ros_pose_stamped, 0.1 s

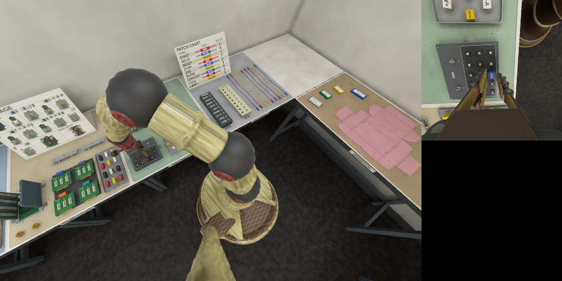R 497 274 68, -1 0 -100, -99 13 1, 24. Camera 27 156 882, 35 -28 -89, -62 -79 1
pose: {position: {x: 0.4967, y: 0.2737, z: 0.0682}, orientation: {x: 0.660, y: -0.751, z: -0.001, w: 0.003}}
gripper: {position: 0.0243}

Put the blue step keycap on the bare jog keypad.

pose: {position: {x: 0.4967, y: 0.2737, z: 0.0685}, orientation: {x: 0.660, y: -0.751, z: -0.002, w: 0.003}}
gripper: {position: 0.0004}
